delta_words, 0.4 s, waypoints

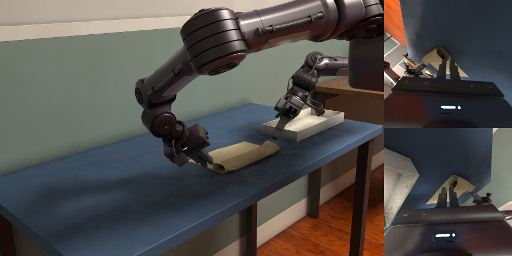R 248 395 1239, -53 70 -48, 12 -50 -86, 6. L 25 396 1036, 53 69 49, -84 50 20, 8. Base. Camera 434, -1 28 96, 100 3 0

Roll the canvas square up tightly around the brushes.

R right 3 up 6 away 1 tipaway 27 ccw 36 tipleft 26 open 2 L left 1 up 6 near 2 tipaway 28 cw 36 tipleft 24 open 1 B500500500
